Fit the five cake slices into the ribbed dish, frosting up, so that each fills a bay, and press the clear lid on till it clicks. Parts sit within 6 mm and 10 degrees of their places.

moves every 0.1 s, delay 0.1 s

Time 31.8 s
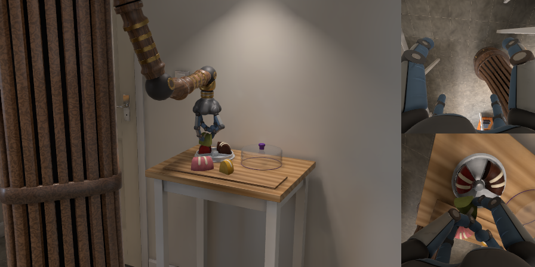C514 R506639783499600500570500429000t500527640i528500682m500534625r471499683e461566688 L330600774500600499593500536195t500610679i610500679m500390679r390500679e379537682

hold
R499503499
R499508499500500501500
R500515500499499501500
R501521500499498501500
R500523499
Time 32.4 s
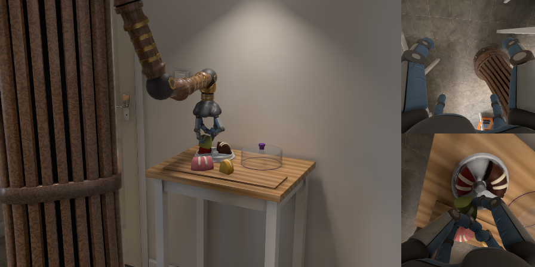C514 R505643784498600499571501429000t500527640i528500682m500534625r471499683e462566689 L330600774500600499593500536195t500610679i610500679m500390679r390500679e379537682

R499522499
R499517499500500500500
R500511498
R500505498
R499502499
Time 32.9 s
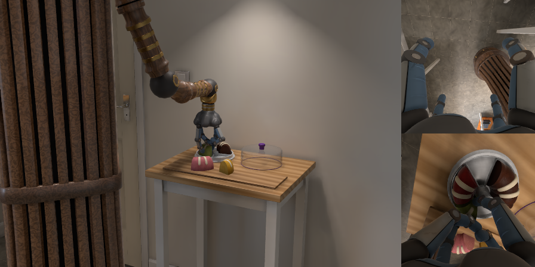C514 R506654784497600498572501430000t500527640i528500682m500534625r471500683e465565691 L330600774500600500593500536195t500610679i610500679m500390679r390500679e379537682

hold
hold
Rt500507482i509500500r491500500
Ri508500500r492500499
Ri508500499r492500499
